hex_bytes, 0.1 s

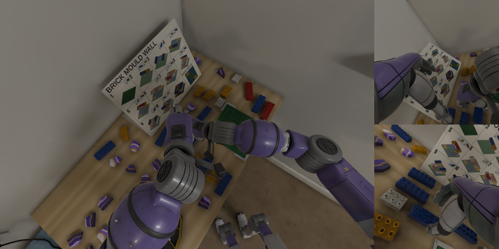R 9 714 216, 0 100 1, -82 -1 58, 52, tips 15 13 124, 24 80 125, 6 80 125, -10 40 66. L -20 490 170, -2 97 26, 9 26 -96, 96, tips 15 12 123, 21 -106 124, 4 -106 125, -13 -107 122. Base. Camera 769, -2 94 35, 100 2 0

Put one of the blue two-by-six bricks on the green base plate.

8007F189480780B80D755800800800800800800800800800800800800800800800800800800000800800800800800800800800800800800800800800800
